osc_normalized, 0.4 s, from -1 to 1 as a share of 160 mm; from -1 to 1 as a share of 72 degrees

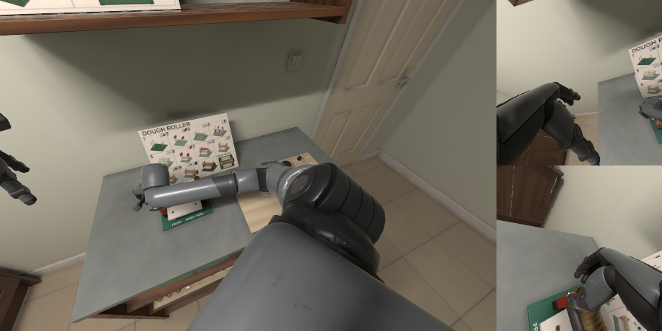R 608 -107 129, 0 0 -100, 98 22 0, 32, tips 18 22 124, 26 70 125, 6 70 124, -13 40 67. L 604 59 431, 0 0 -100, -100 0 0, 96, tips 17 13 122, 29 -106 123, 6 -107 125, -18 -107 121. Base. Head -53 47. Camera 98 -63 711, 41 -54 -73, -80 -61 0

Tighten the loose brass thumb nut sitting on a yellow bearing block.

[0.000, -0.017, -0.003, -0.007, 0.003, 0.589, 0.35, 0.000, 0.000, 0.000, 0.000, 0.000, 0.000, 0.000, 0.000, 0.000, 0.000, 0.000, 0.000, 0.000, 0.000, 0.000, 0.000, 0.000, 0.000, -1.00, 0.000, 0.000, 0.000, 0.000, 0.000, 0.000, 0.000, 0.000, 0.000, 0.000, 0.000, 0.000, 0.000, 0.000, 0.000, 0.000, 0.000]
